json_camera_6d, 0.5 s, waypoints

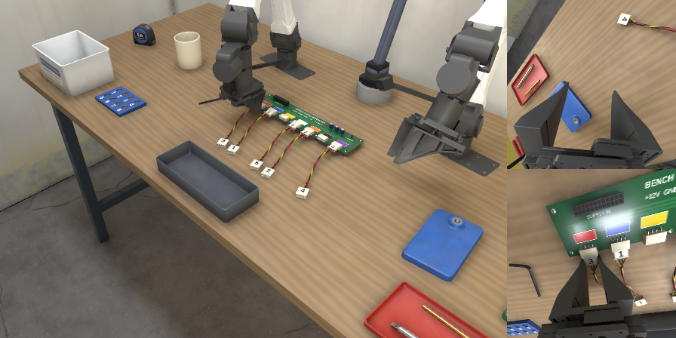R 6 -166 1320, 3 77 63, 65 46 -60, 21. L 282 -29 968, -42 88 24, 12 -21 97, 75. Camera 723, -3 -78 -63
{"right": {"position": [0.006, -0.166, 1.320], "rotation": [0.759, -0.431, 0.488, 0.650, 0.464, -0.601], "gripper": 0.021}, "left": {"position": [0.282, -0.029, 0.968], "rotation": [-0.900, -0.435, 0.016, 0.119, -0.210, 0.971], "gripper": 0.075}}

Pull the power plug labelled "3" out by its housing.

{"right": {"position": [0.007, -0.165, 1.319], "rotation": [0.706, -0.461, 0.537, 0.707, 0.426, -0.564], "gripper": 0.012}, "left": {"position": [0.282, -0.029, 0.968], "rotation": [-0.900, -0.435, 0.016, 0.119, -0.210, 0.971], "gripper": 0.075}}
